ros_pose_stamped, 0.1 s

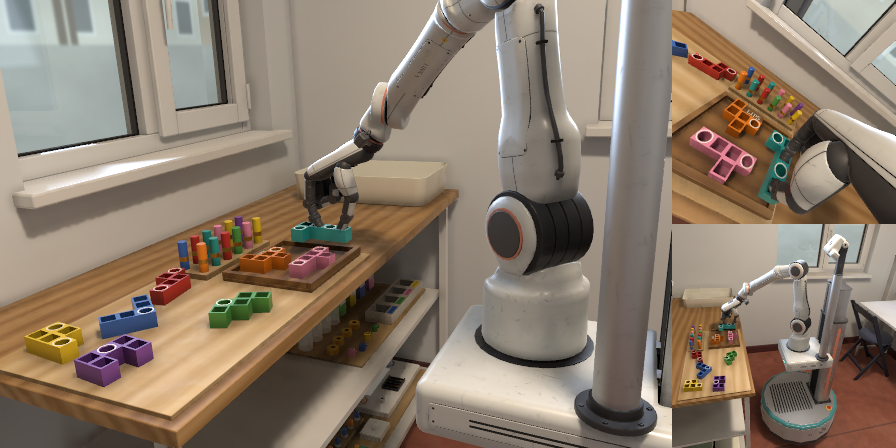R 528 -237 82, 4 1 -100, 100 -1 4, 17, tips 22 40 176, 22 93 178, 9 64 89, -14 61 80, -31 60 72. Base. Camera -63 840 426, 46 -85 -27, -89 -46 -5
pose: {position: {x: 0.5283, y: -0.2366, z: 0.0824}, orientation: {x: 0.709, y: 0.705, z: 0.017, w: 0.009}}
gripper: {position: 0.0172}
thumb: {thumb_x: 0.0216, thumb_y: 0.0400, thumb_z: 0.1758}
index: {index_x: 0.0216, index_y: 0.0931, index_z: 0.1776}
middle: {middle_x: 0.0094, middle_y: 0.0639, middle_z: 0.0886}
ring: {ring_x: -0.0141, ring_y: 0.0605, ring_z: 0.0795}
little: {little_x: -0.0313, little_y: 0.0597, little_z: 0.0719}
base: {forward: 0.0000, left: 0.0000, turn_left: 0.000}

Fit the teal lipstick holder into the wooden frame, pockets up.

pose: {position: {x: 0.5289, y: -0.2375, z: 0.0822}, orientation: {x: 0.710, y: 0.704, z: 0.014, w: 0.011}}
gripper: {position: 0.0021}
thumb: {thumb_x: 0.0216, thumb_y: 0.0510, thumb_z: 0.1738}
index: {index_x: 0.0229, index_y: 0.0832, index_z: 0.1748}
middle: {middle_x: 0.0094, middle_y: 0.0639, middle_z: 0.0885}
ring: {ring_x: -0.0147, ring_y: 0.0602, ring_z: 0.0801}
little: {little_x: -0.0308, little_y: 0.0597, little_z: 0.0718}
base: {forward: -0.0001, left: 0.0001, turn_left: 0.000}
